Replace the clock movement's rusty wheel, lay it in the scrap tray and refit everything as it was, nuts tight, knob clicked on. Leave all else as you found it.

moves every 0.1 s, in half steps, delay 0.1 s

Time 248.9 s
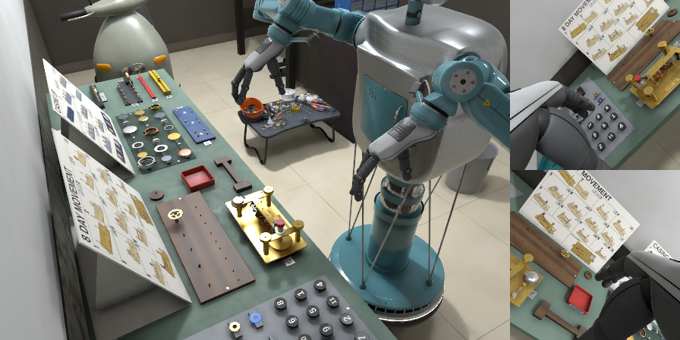C534 R498608488500600500407500463096t515488623i521606624m504606625e507575568 L555618406500600500593500537096t515512623i521394624m504394625e635610394

hold
R500496500 L500496500
R502486501e500504496 L502486501e506482501
R502474501e501502494 L502474501e510466503
R502462501e506490494 L502462501e510458503
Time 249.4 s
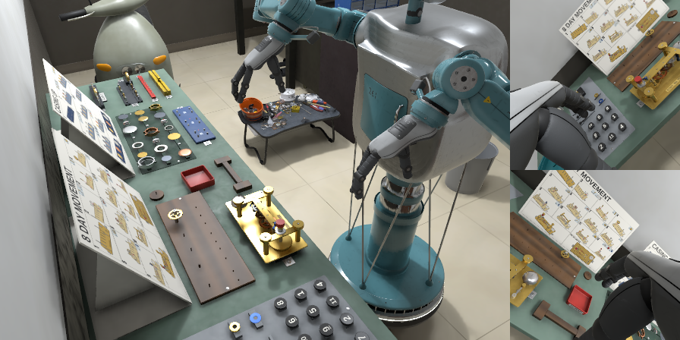C534 R498606488500600500407500463096t515488623i521606624m504606625e507575568 L555615406500600500593500537096t515512623i521394624m504394625e635609394

R502454501e509478496 L502454501e505454503
R500446500e510470494 L500446500e498452503
R500440500499500502500e511468493 L500440500499500502500e492454502
R500452500e510472494 L500452500e494464503
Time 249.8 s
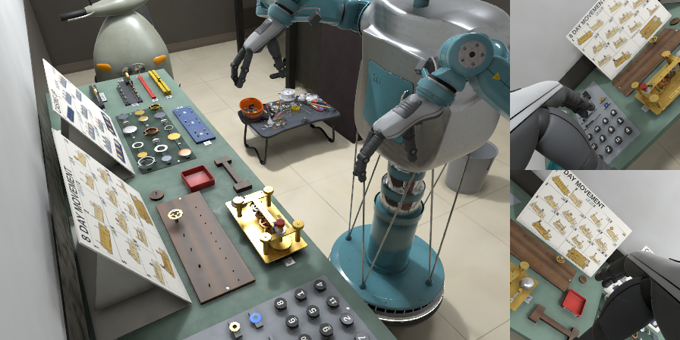C534 R499595488500600500407500463096t515488623i521606624m504606625e509571567 L555605406500600500593500537096t515512623i521394624m504394625e635599395

R500462500e509472496 L500460500500500500500e498466503
R501460498e509470496 L498460499e498462503
R500460500e509470496 L500460500e500462504
R500458500e509468496 L500456500e498460503
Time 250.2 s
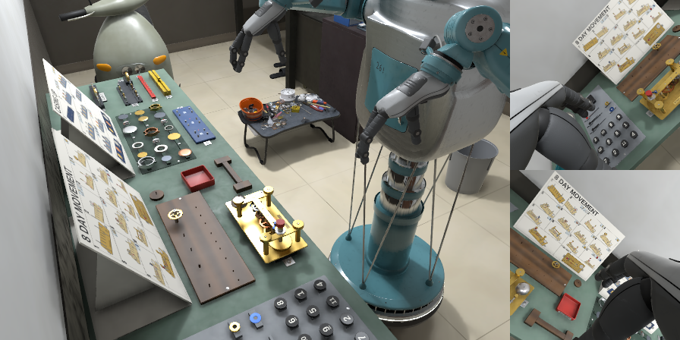C534 R499586488499600499407499463096t515488623i521606624m504606625e511565566 L555595406500600500593500537096t515512623i521394624m504394625e634590396

R500460500e509470496 L500458500e498462503
R500460500e509470496 L500460500e498462503
R500464500e509472496 L500464500e502462504
R500460500e509470496 L498460499e501460503
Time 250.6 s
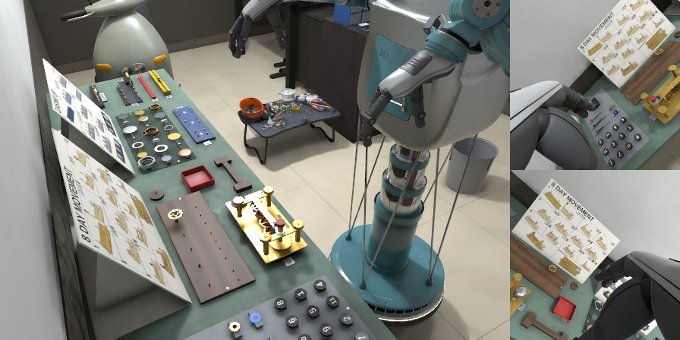C534 R499577488499600499407499463096t515488623i521606624m504606625e513558565 L555587406500600500593500537096t515512623i521394624m504394625e634582397

R500462500e507472495 L498462499e500462504
R498460499e508470493 L500460500e500460504
R498456499501500498500e510470492 L500458500e500458504
R498460499e510472492 L500458500e501456503
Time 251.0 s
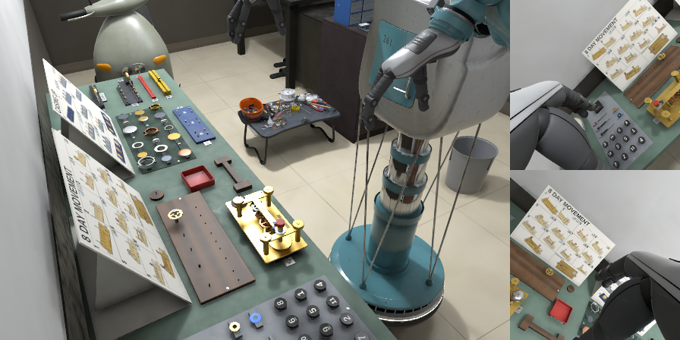C534 R499569488499600499407499463096t515488623i521606624m504606625e515552564 L555578406500600500593500537096t515512623i521394624m504394625e634574397

R500470500e506482494 L498468499e502460504
R498480499e506492494 L498480499e505470503
Re504504493 L497492501501500498500e502486501
hold
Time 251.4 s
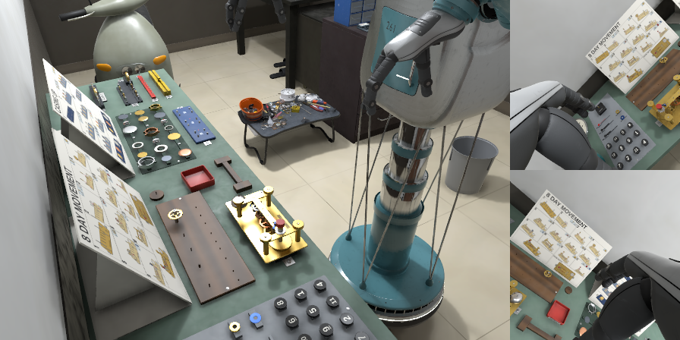C534 R498563488500600500407500463096t515488623i521606624m504606625e517548562 L555572406500600500593500537096t515512623i521394624m504394625e635566398

hold
hold
hold
hold
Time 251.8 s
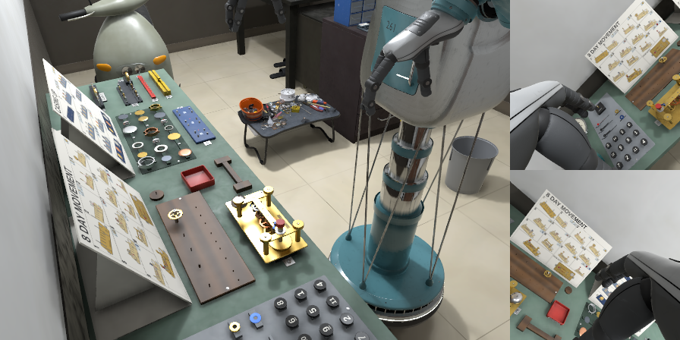C534 R498563488500600500407500463096t515488623i521606624m504606625e517549562 L555572406500600500593500537096t515512623i521394624m504394625e634566398

B502501500
B509506502
B518512504
B528519506
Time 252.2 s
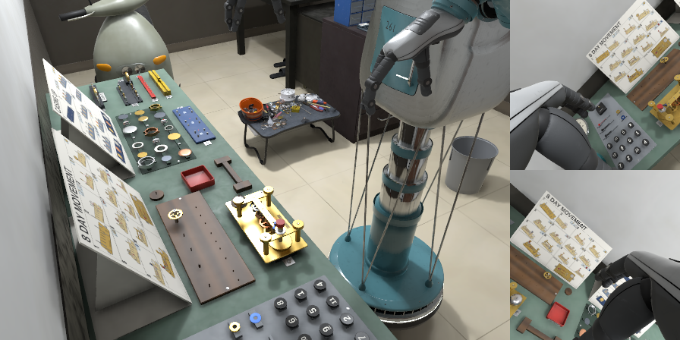C534 R497562486500600499407500462096t515488623i521606624m504606625e516549560 L554572404500600500593500538096t515512623i521394624m504394625e634566397

B537525507
B544529508
B549532509
B552534510
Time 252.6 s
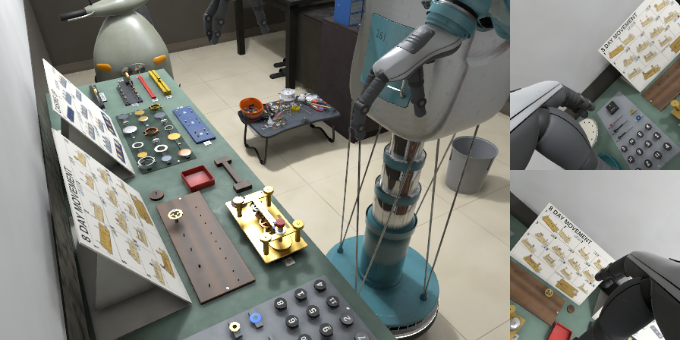C534 R486563465500600500408500460096t515488623i521606624m504606625e505549543 L545572385500600500592500540096t515512623i521394624m504394625e626566382

B552535511
L501500498 B551534511
B547531509
B542528508
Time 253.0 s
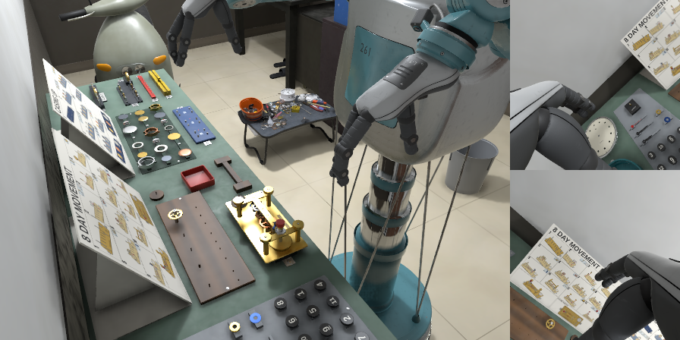C534 R473563437500600500410500457096t515488623i521606624m504606625e489549516 L534572359500600500590500543096t515512623i521394624m504394625e615566359

B535523507
R502498504 B527517505
B517511503
hold
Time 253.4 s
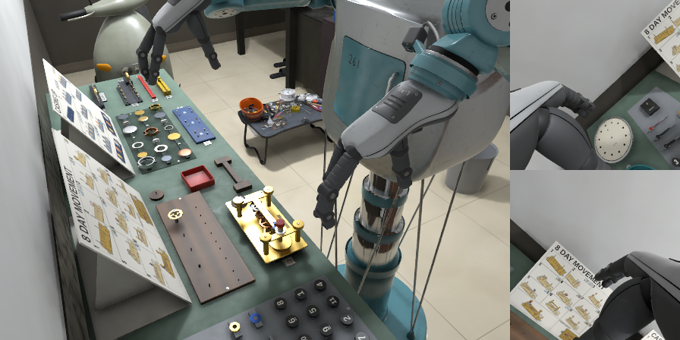C534 R464563420500600500410500456096t515488623i521606624m504606625e478549497 L527572343501600501590499544096t515512623i521394624m504394625e608566343

hold
hold
hold
hold
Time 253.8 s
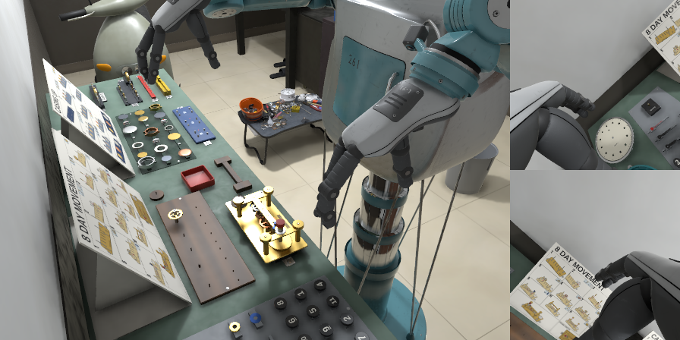C534 R465562421500600500410500456096t515488623i521606624m504606625e477549495 L528572343500600500590500544096t515512623i521394624m504394625e607565341

hold
hold
hold
hold
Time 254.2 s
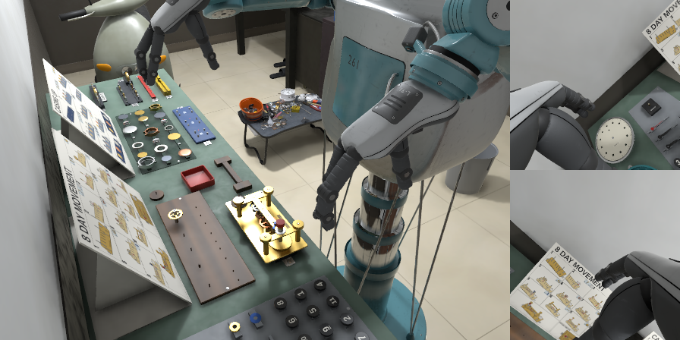C534 R465563420500600500410500456096t515488623i521606624m504606625e477549495 L528572343500600500590500545096t515512623i521394624m504394625e607566341

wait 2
Li501500500
Li502500500m501500500
Lm502500500
Li502500500
hold
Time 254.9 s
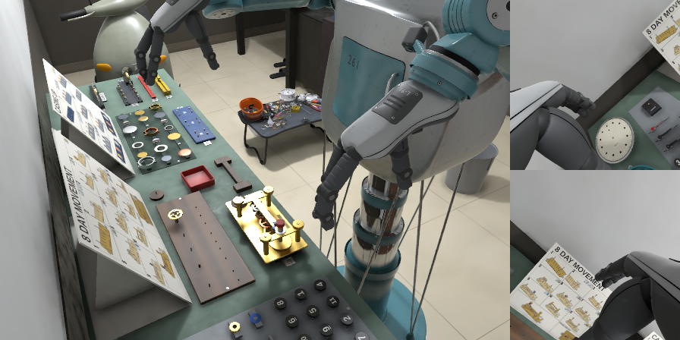C534 R464563420500600500410500456096t515488623i521606624m504606625e477549495 L528572343500600500590500545096t515512623i523394624m505394625e607566341

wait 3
Rm500499500
Ri498500500m500488501
Ri496500500m500457488
Ri495500500m501442464
Rm502455454
